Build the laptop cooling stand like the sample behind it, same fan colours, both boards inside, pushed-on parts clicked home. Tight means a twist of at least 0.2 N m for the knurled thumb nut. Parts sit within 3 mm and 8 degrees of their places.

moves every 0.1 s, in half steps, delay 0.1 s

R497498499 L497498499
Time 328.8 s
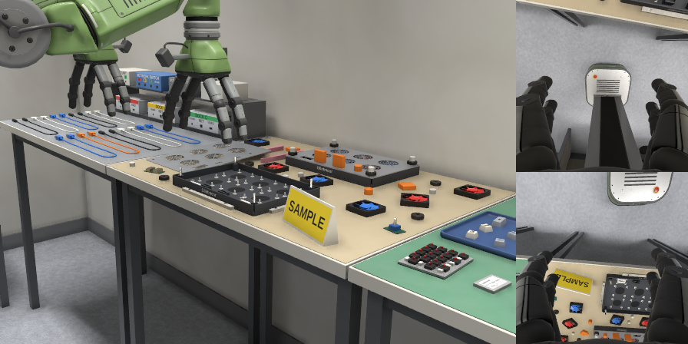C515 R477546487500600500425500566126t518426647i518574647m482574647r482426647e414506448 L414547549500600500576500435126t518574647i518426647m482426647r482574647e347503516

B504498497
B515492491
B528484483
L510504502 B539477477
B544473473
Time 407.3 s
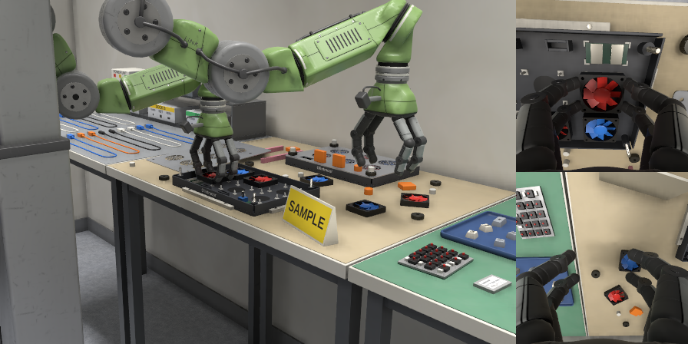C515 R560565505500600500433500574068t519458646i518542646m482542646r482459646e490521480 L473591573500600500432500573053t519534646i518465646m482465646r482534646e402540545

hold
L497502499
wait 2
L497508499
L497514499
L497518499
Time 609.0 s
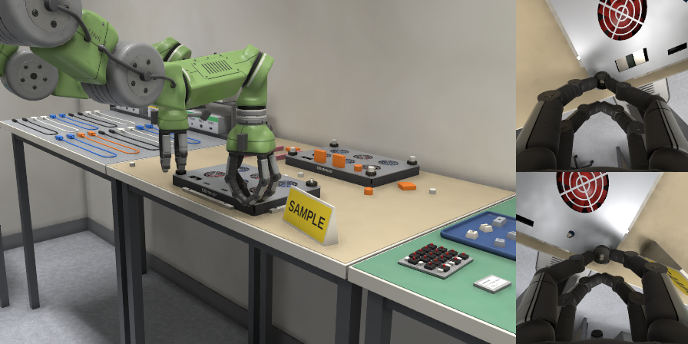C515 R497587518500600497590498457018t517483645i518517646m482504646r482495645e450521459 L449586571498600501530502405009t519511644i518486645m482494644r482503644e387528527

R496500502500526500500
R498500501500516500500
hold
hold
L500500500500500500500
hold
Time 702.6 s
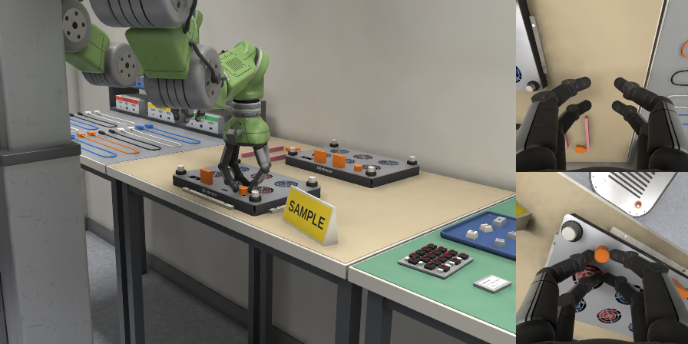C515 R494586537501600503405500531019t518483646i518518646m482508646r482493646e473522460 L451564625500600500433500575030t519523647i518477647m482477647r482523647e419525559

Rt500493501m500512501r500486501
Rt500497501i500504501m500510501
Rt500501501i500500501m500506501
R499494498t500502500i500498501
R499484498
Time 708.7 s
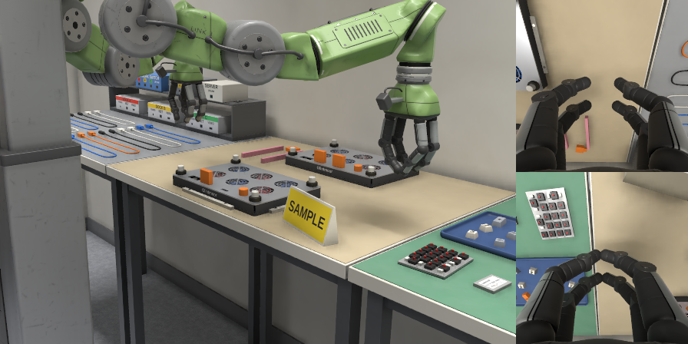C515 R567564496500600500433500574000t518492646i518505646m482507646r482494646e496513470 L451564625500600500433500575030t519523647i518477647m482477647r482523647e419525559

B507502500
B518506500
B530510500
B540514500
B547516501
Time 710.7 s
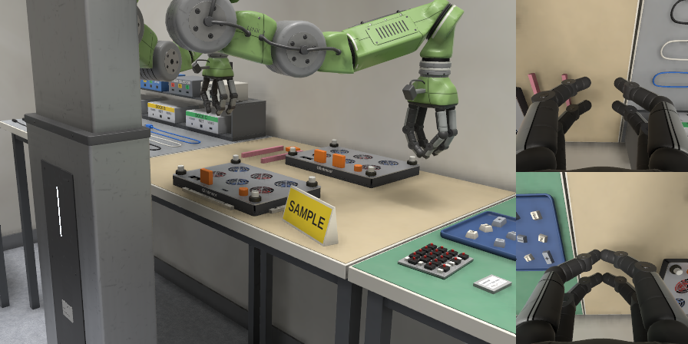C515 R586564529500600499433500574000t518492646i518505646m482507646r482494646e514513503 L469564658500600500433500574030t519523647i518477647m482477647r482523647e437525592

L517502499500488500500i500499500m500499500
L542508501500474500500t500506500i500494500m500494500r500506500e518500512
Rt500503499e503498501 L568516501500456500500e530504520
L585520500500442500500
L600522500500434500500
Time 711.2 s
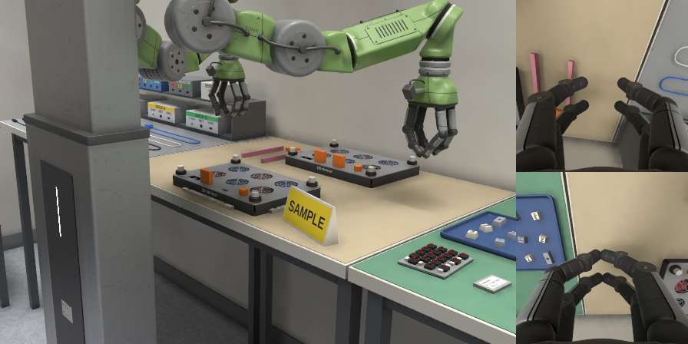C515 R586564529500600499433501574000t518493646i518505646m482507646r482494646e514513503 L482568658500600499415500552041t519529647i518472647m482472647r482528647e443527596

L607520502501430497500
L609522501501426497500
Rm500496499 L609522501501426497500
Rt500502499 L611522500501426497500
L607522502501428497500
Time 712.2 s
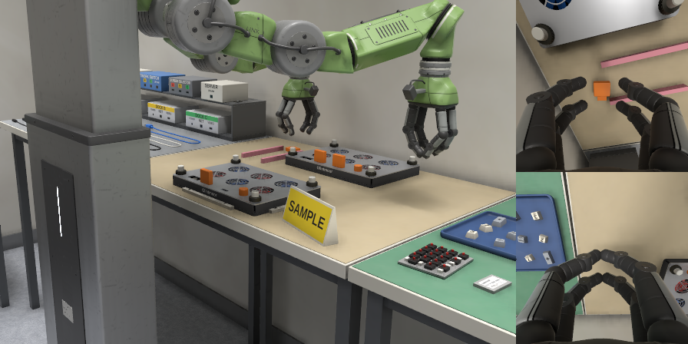C515 R586564529500600500433500574000t518492646i518505646m482507646r482494646e514513503 L528581659499600500413499451042t519529647i518471647m482471647r482529647e471521608

hold
hold
hold
L498498501
hold
Re503492501 L496506500e501486502
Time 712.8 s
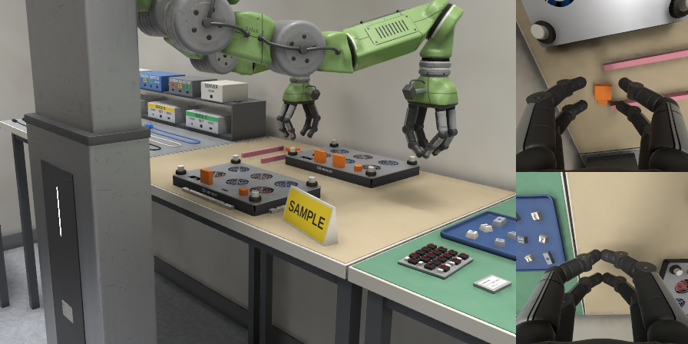C515 R586564529500600500433500574000t518492646i518505646m482507646r482494646e514513503 L529582660500600500414500450042t519529647i518471647m482471647r482529647e471522608

L495520498
L495534498500502500500
L494542496
L497536497
L497532499
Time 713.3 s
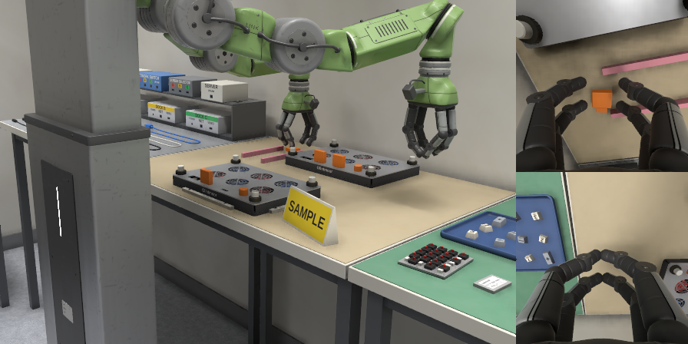C515 R586564529500600500433500574000t518492646i518505646m482507646r482494646e514512503 L528589659500600500413500450042t519529647i518471647m482471647r482529647e470521608

L497520499
hold
hold
L497498499
hold
Lm500511501r500488501
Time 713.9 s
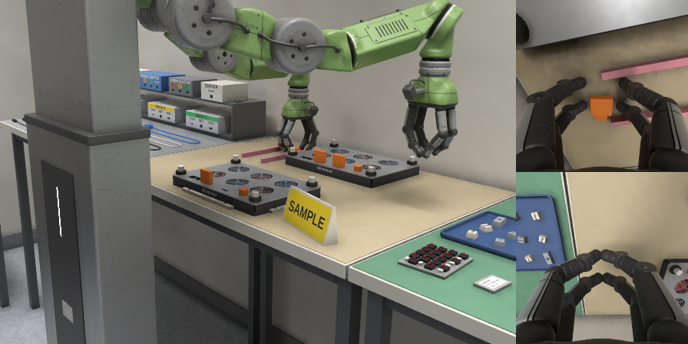C515 R586564529500600500433500574000t518492646i518505646m482507646r482494646e514512503 L528593659500600500413500450042t519529647i518471647m482471647r482529647e470521608

Lm500520494r500480494
Lm500520494r500480494
Lm500520493r500480493
Lm500520493r500480493
hold
hold
hold
hold
Rm500497499
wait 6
L497476499500504500500
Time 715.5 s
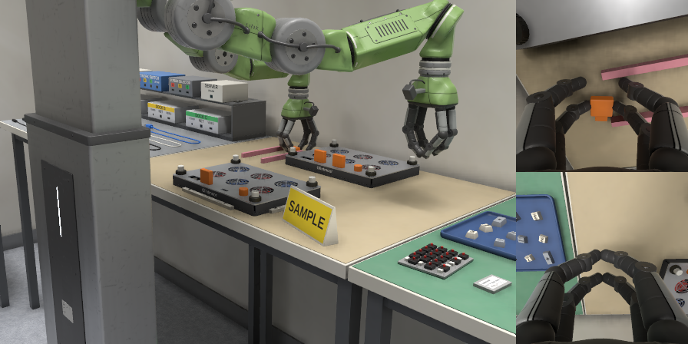C515 R586564529500600500433500574000t518492646i518505646m482507646r482494646e514512503 L528593659500600500413500450042t519529647i518471647m482478646r482522647e470521608

L497454499500514500500
L498444494502542499500
L496448486500572500500
L498454475500588500500
L499460468501592502500
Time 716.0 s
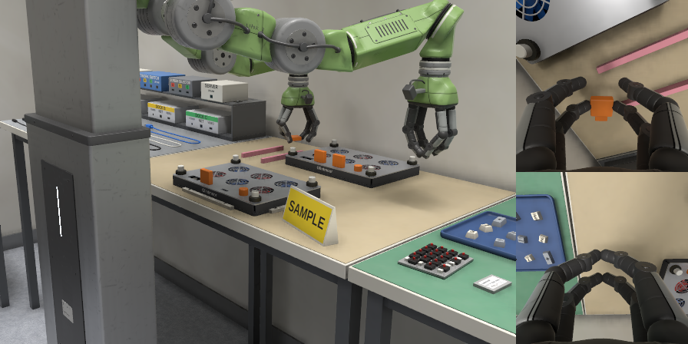C515 R586564529500600500433500574000t518492646i518505646m482507646r482494646e514512503 L528582658501600500401501485042t519529647i518471647m482478646r482522647e469522606

L497468458501594502500
L499476452499594503500
L497486449499592503500
L499488448501592502500
L497490447500592500500
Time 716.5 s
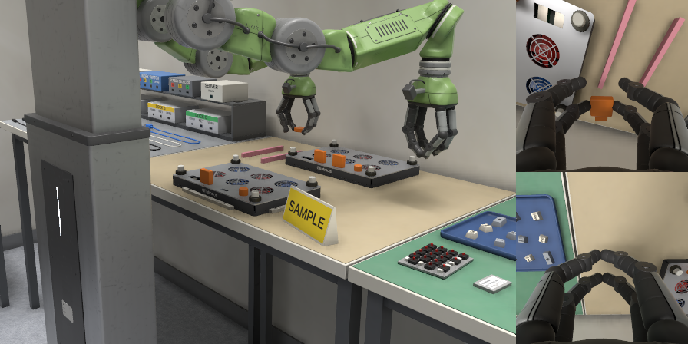C515 R586564529500600500433500574000t518492646i518505646m482507646r482494646e514512503 L528575646500600501423500564042t519529647i518471647m482478646r482522647e466525598

L497490447498592501500
L497492449499594503500
L499492448501594502500
L499492448500592500500
L497490449500592500500
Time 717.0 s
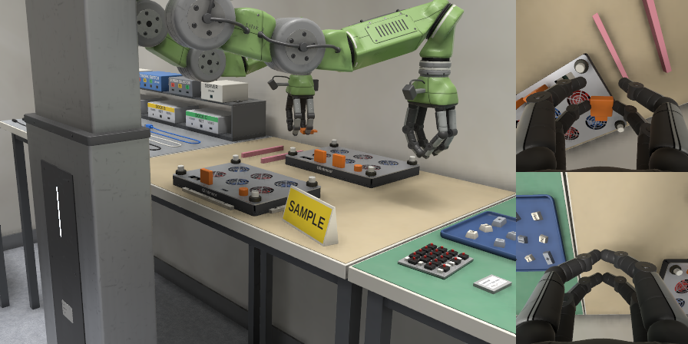C515 R586564529500600500433500574000t518492646i518505646m482507646r482494646e514512503 L528573632500600501498499600042t519529647i518471647m482478646r482522647e463526591

L497490447498592501500
L497490447499592503500
L499490446500592500500
L499490448500594500500
L497492449500592500500
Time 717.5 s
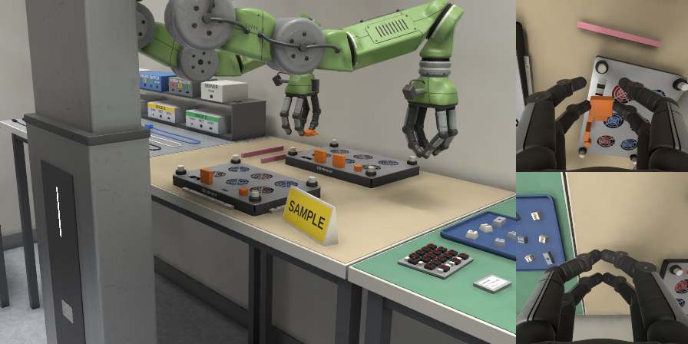C515 R586564529500600500433500574000t518492646i518505646m482507646r482494646e514512503 L528571618500600500573499569042t519529647i518471647m482478646r482522647e459524584

L497492449500592500500
L497490449500592500500
L497490449501592502500
L497492447499592503500
L499492446498592501500
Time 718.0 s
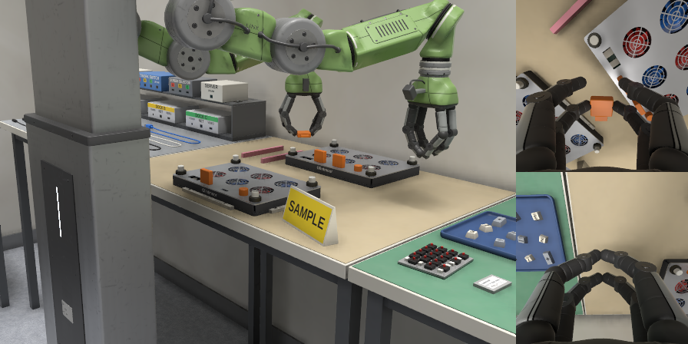C515 R586564529500600500433500574000t518492646i518505646m482507646r482494646e514512503 L528569605500600501600500491042t519529647i518471647m482478646r482522647e456522578

L497492449500592500500
L498496455500586500500
L497508468498562501500
L499518483498538501500
L499514492
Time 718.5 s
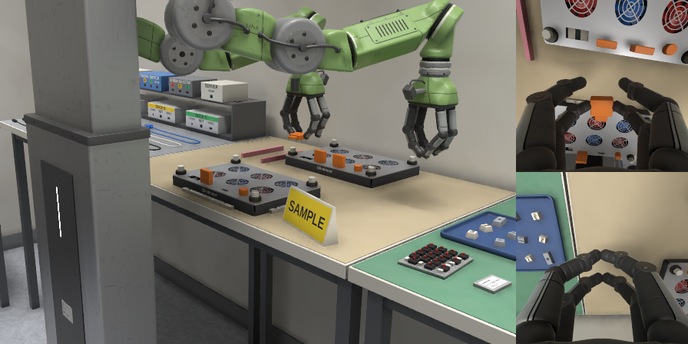C515 R586564528500600500433500574000t518492646i518505646m482507646r482494646e514512503 L528569594500600500570500429042t519529647i518471647m482478646r482522647e454520575

L497504499499504498500
hold
Rt500503499
L497498499500500500500
B493500500
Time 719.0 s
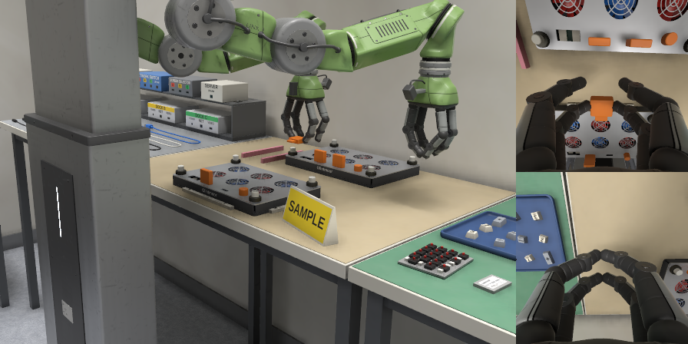C515 R586564529500600500433500574000t518493646i518506646m482507646r482494646e514512503 L528570593500600500567500426042t519529647i518471647m482478646r482522647e454521575

B480500500
B465500501
B453500501
Rt500502499 B444500501
B439500501
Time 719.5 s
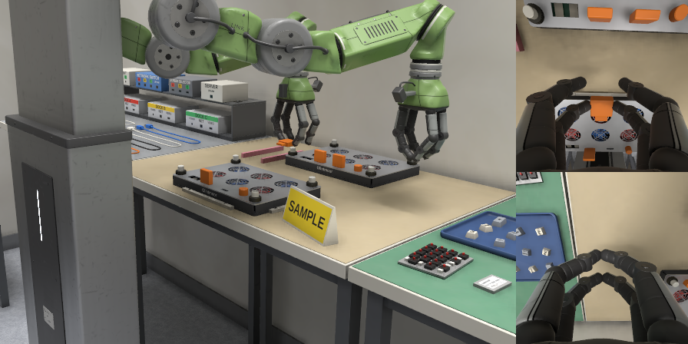C515 R577565521500600499433500574000t518493646i518506646m482507646r482494646e504512494 L519571585500600499567500426042t519529647i518471647m482478646r482522647e444521566

B437500501
B439500501
B444500501
B453500501
B464500501
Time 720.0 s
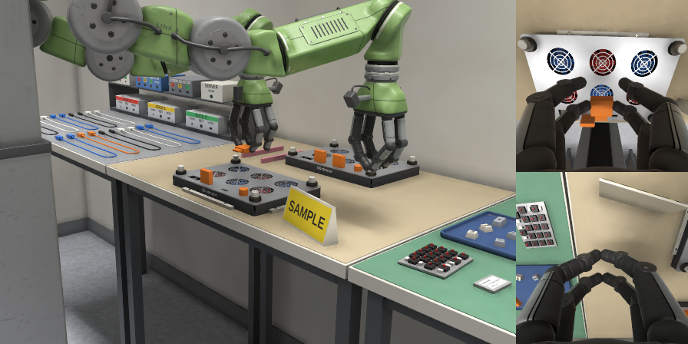C515 R551564497500600500432500574000t518493646i518506646m482507646r482494646e478512470 L492570562500600500567500426042t519529647i518471647m482478646r482522647e417521542

B477500501
hold
hold
hold
hold
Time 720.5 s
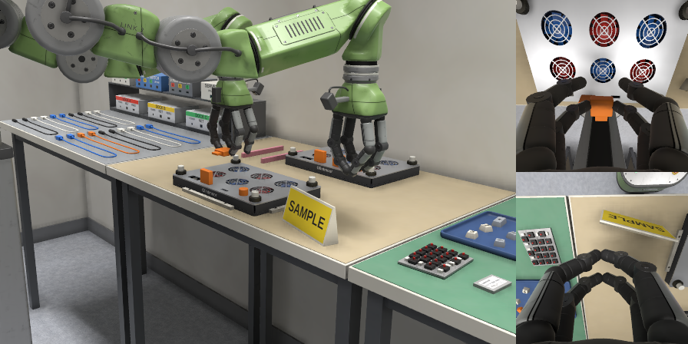C515 R545564492500600500432500574000t518493646i518506646m482507646r482494646e473512466 L486570557500600500567500426042t519529647i518471647m482478646r482522647e413521538

Rm500496499
hold
hold
Rm500496498
hold
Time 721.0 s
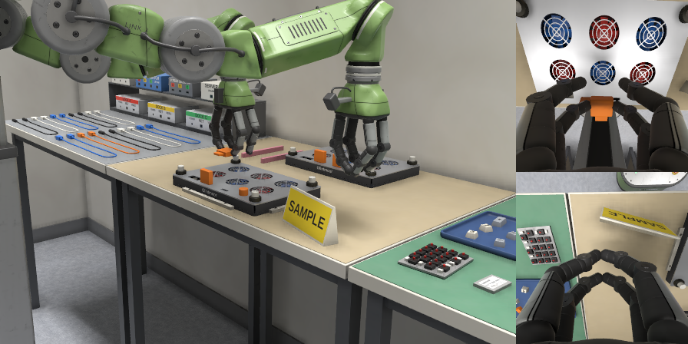C515 R545564492500600500432500574000t518493646i518506646m482507646r482494646e473512466 L486570556500600500567500426042t519529647i518471647m482478646r482522647e412521538

hold
L497500499501500497500
L492498491512500486500
L488496481527500471500
L483496470542500456500
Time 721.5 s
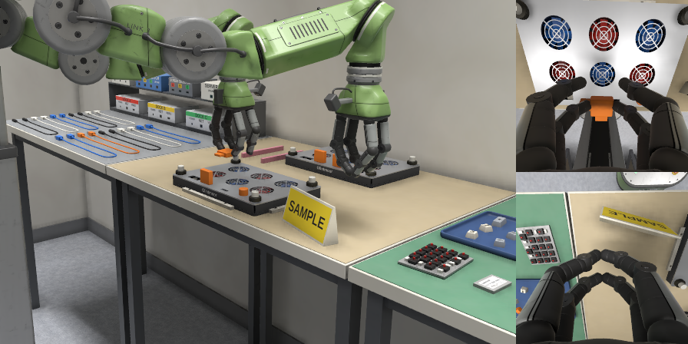C515 R545564493500600500432500574000t518493646i518506646m482506646r482494646e473512466 L486570556507600506567500426042t519529647i518471647m482478646r482522647e405524535

L480496465552500443500
L480496463557500436500
L480496463560500433500
L483500466559500431500
L487504469559502431500
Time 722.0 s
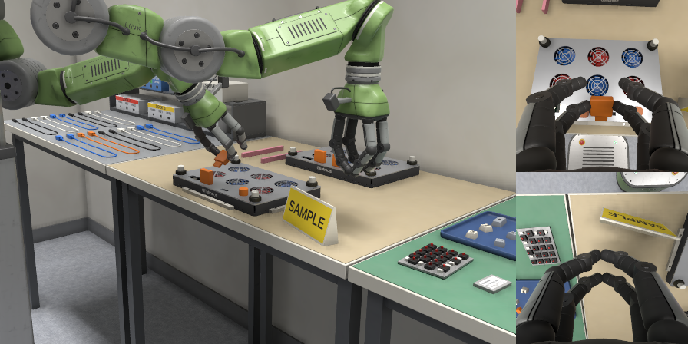C515 R545564492500600500432500574000t518493646i518506646m482506646r482494646e473512466 L483569548553569549568501427042t519529647i518471647m482478646r482522647e373535533

Rm500497499 L490510472560502433500
L492514471559502435500
L492522471546502450500
L492530471530502468500
Rm500497498 L493536479514502483500
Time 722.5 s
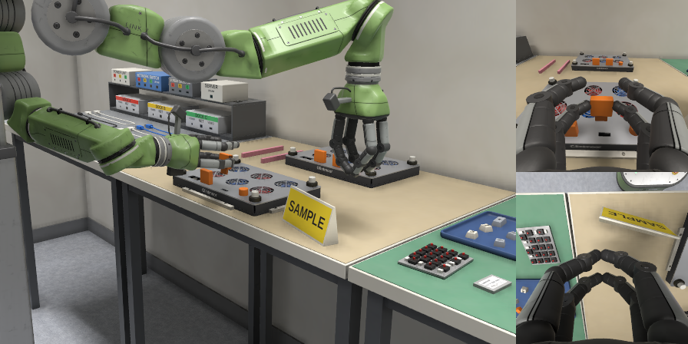C515 R545564493500600500432500574000t518493646i518506646m482507646r482494646e473512466 L481571542574506567567500426042t519529647i518471647m482478646r482522647e373542537

L495538489
L497526497
hold
hold
hold
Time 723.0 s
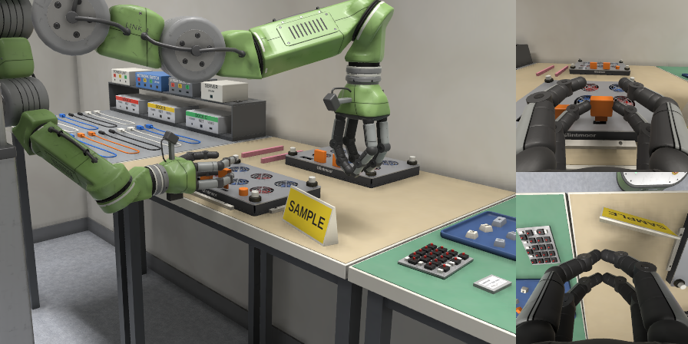C515 R545564493500600500432500574000t518493646i518506646m482507646r482494646e473512466 L480577540574500567567500426042t519529647i518471647m482478646r482522647e376543536

hold
L496502502
L494504502
L496506502502498499500
L498508501
L497510499500500500500
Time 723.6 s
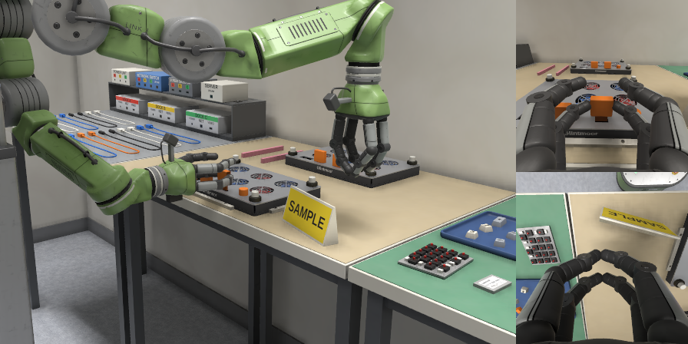C515 R545564493500600500432500574000t518493646i518506646m482507646r482494646e473512466 L480579540574500567567500426042t519529647i518471647m482478646r482522647e377543535

L497512499
L497512499
L498510501
hold
hold
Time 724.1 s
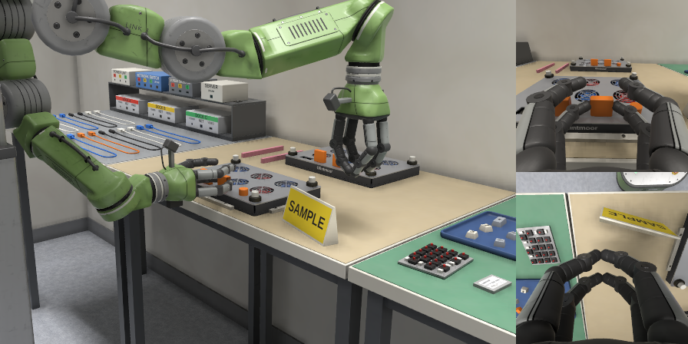C515 R545564493500600500432500574000t518493646i518506646m482507646r482494646e473512466 L480581540574500567567500426042t519529647i518471647m482478646r482522647e377543535

Lm500515495r500485495
Lm500505499r500495499
Lm500499500r500501500
Lt500502500i500498500m500499500r500501500
Lt500503500i500497500m500498500r500502500
Lt500504500i500496500m500498500r500502500
Lm500497500r500503500
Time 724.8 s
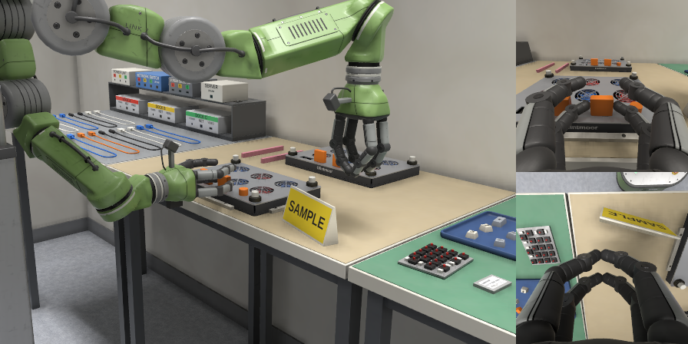C515 R545564493500600500432500574000t518493646i518506646m482507646r482494646e473512466 L480581540574500567567500426045t519531647i518470647m482476647r482525647e377544535

Lt500501500i500499500m500497500r500503500
L497496499t500499500i500501500m500495500r500505500
L497484499
L499472498
L501470502t500499500
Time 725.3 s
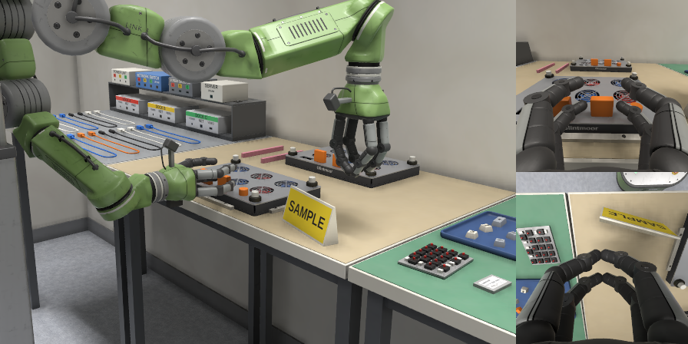C515 R545564493500600500432500574000t518493646i518506646m482507646r482494646e473512466 L480579540574500567567500426048t519532647i518468647m482470647r482530647e376543536

L502476506
L502484506
Rm500496499
hold
hold
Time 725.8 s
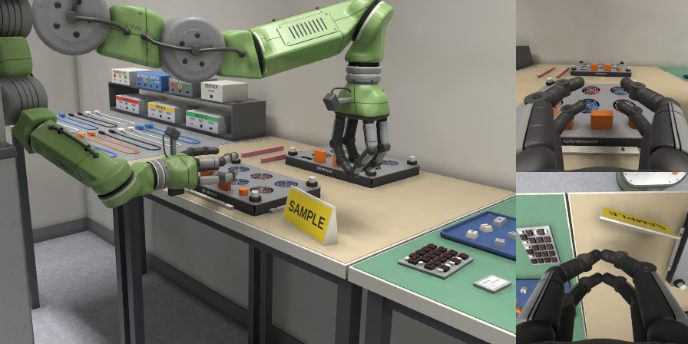C515 R545564493500600500432500574000t518493646i518506646m482507646r482494646e473512466 L481575541574500567567500426047t519532647i518469647m482469647r482531647e375543536

hold
Lt500496500i500503500m500503500r500496500
Lt500494500i500505500m500505500r500494500
Lt500494500i500505500m500506500
Lt500494500i500505500m500505500r500494500
Lt500494500i500505500m500505500r500494500
Lt500494500i500505500m500505500r500494500
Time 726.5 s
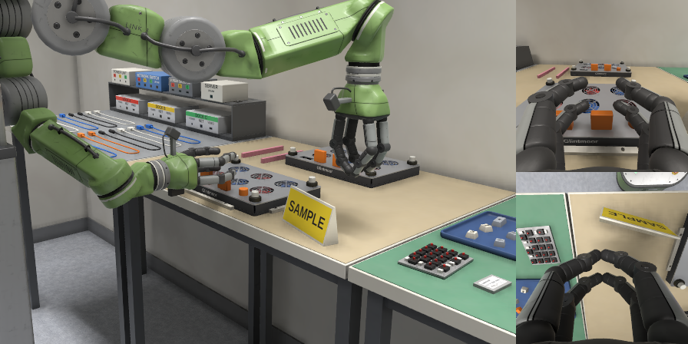C515 R545564493500600500432500574000t518493646i518506646m482507646r482494646e473512466 L481575541574500567567500426035t519525647i518474647m482475647r482525647e375543536

Lt500494500i500505500m500506500r500494500
Lt500494500i500505500m500506500r500494500
Lt500494500i500505500m500506500r500494500
Lt500494500i500505500m500506500r500494500
Lt500494500i500505500m500506500r500494500
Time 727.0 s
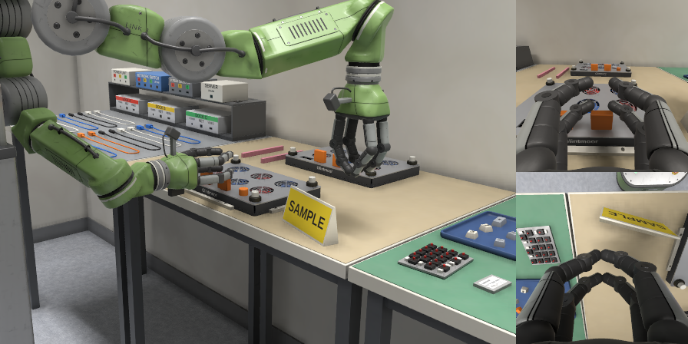C515 R545564493500600500432500574000t518493646i518506646m482507646r482494646e473512466 L481575541574500567567500426016t519514647i518482647m482484647r482515647e375543536

Lt500494500i500506500m500506500r500494500
Lt500494500i500506500m500506500r500494500
Lt500495500i500506500m500506500r500494500
L497500499i500506500m500506500r500495500
L497506499i500506499r500497499
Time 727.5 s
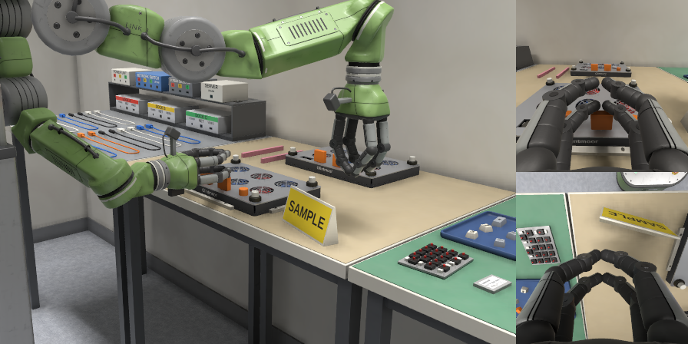C515 R545564493500600500432500574000t518493646i518506646m482507646r482494646e473512466 L481575541574500567567500426000t519505647i518490647m482492647r482507647e375543536

L499512498t500497499i500503499m500504498r500495498
L500514500t500494497i500507497m500509496r500491496
L498516501t500496498i500504498m500506497r500494497
L496520502i500505498
L496524502m500507497r500494497
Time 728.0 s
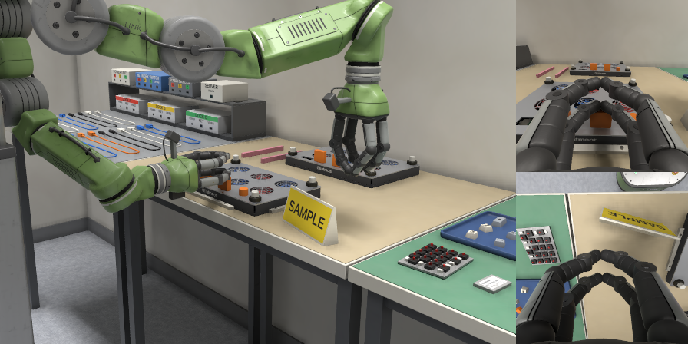C515 R545564492500600500432500574000t518493646i518506646m482507646r482494646e473512466 L481577541574499567567500426000t519504647i518492647m482492647r482505647e377543535

L495524504t500496498m500508497
L495522504i500506498
L495516504
L495510504
L495502504i500505498
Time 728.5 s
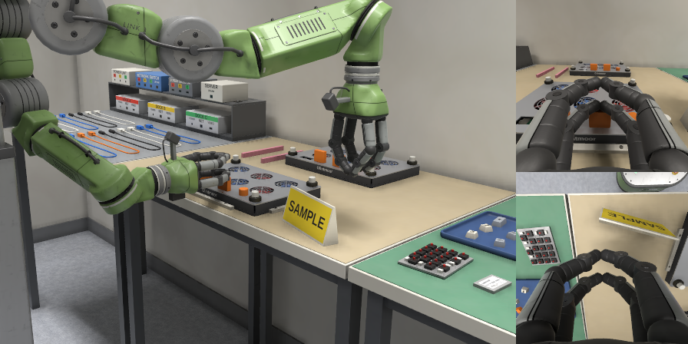C515 R545564492500600500432500574000t518493646i518506646m482507646r482494646e473512466 L481577540574499567567500426000t519504647i518492647m482491648r482504647e377543535

L495498504t500497499
L496498502
Lt500497498
Lt500497498i500504498m500506497r500494498
hold
Rm500497499 L498496501r500495498
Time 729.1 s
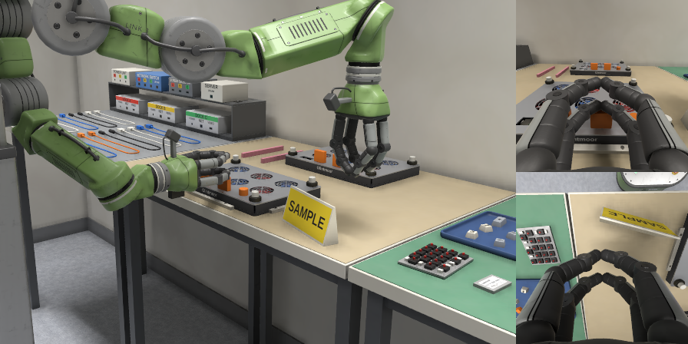C515 R545564493500600500432500574000t518493646i518506646m482507646r482494646e473512466 L481576541574500567567500426000t519505646i518492647m482493647r482505647e376543536

Rt500494500i500506500m500506500r500494500 L496478502499500498500t500506500i500496499m500497499r500504499
Rt500479502i500522502m500522502r500477502 L495456504491500495500t500523501i500480501m500480501r500521501
Rt500470501i500532501m500532501r500467501 L493446518468498492500t500528501i500471501m500470500r500532500
Rt500475499i500528500m500528500r500472500 L488448533442494488500t500527500i500474501m500473500r500528500
Rt500487499i500516499m500516499r500484499 L483464542424490489500t500515499i500485499
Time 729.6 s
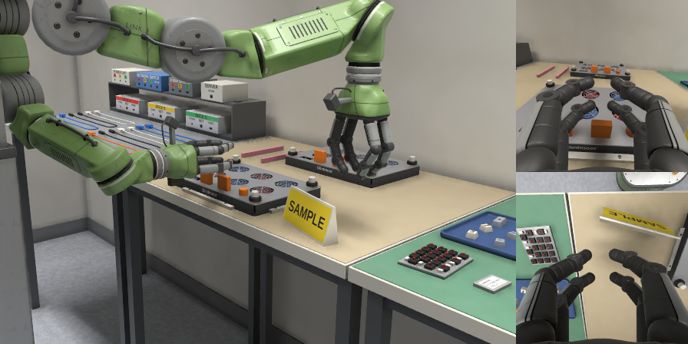C515 R545564493500600500432500574044t518468648i518528648m482530648r482470648e473512466 L480568544573508567568486428041t519528648i518471648m482472648r482527648e369540539

Rm500506499r500494499 L482482545417484494500
Rr500499500 L483490547416478497500t500501499
Rt500501500 L482494549416472497500
Rt500501500m500499500r500501500 L482496549419464498500t500499500
L483496551420458502500
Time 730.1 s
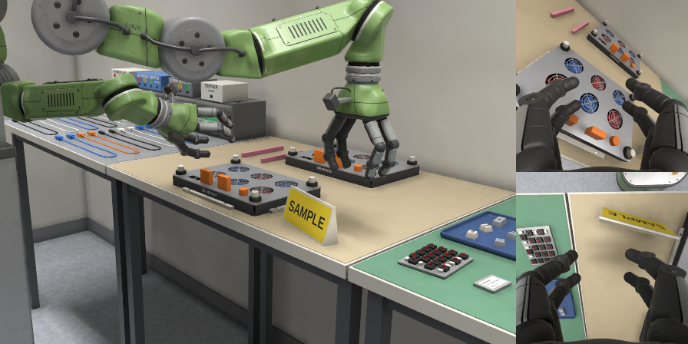C515 R545564493500600500432500574062t518461647i518539647m482540647r482460647e473512466 L475565556563553558576441472060t519538646i518462647m482462647r482538647e361535534

Ri500499500 L485496550424454505500
Rm500499500r500501500 L483496551428450509500
L483498551434444513500
L481498552437440516500
L479498553441436521500
